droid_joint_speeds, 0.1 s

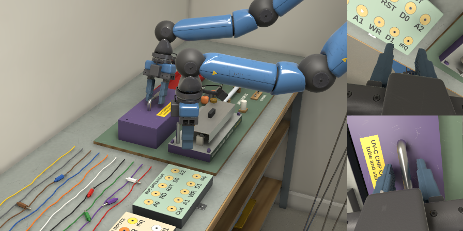R joints 5 41 42 19 -75 -69, 693 -202 109, 17 29 -94, 87 -49 0, 36. L joints -5 33 67 0 -100 0, 627 167 157, 0 0 -100, -8 -100 0, 36. Torso joints 819. Base. Camera 788 1435 873, -9 -89 -45, -100 8 2

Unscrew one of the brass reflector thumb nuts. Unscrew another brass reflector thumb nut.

[0.01, -0.05, 0.14, 0.00, -0.09, 0.02, 0.61, 0.00, 0.00, 0.01, 0.00, 0.00, 0.00, 0.62, 0.000, 0.000, 0.000, 0.00]
